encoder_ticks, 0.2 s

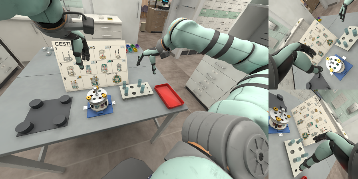R joints 136 119 -111 128 114 -75 48, 413 -362 241, 0 0 -100, 98 18 0, 81, tips 13 -10 103, 20 89 104, 6 90 105. L joints 114 29 -57 91 111 -108 92, 460 -104 322, 0 1 -100, -87 50 1, 41, tips 13 -11 105, 20 -64 106, 6 -66 105. Torso joints 220. Base. Camera 141 -54 495, 52 -47 -71, -60 -80 9
3591,3399,783,3506,3343,1198,2589,81,13,-10,103,20,89,104,6,90,105,3347,2375,1399,3083,3311,819,3098,41,13,-11,105,20,-64,106,6,-66,105,220,0,0,2048

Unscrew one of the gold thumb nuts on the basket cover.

3591,3398,783,3507,3343,1197,2590,81,13,-10,103,20,89,104,5,90,105,3227,2325,1457,3103,3221,885,2910,34,13,-14,105,20,-61,106,6,-61,105,220,0,0,2048
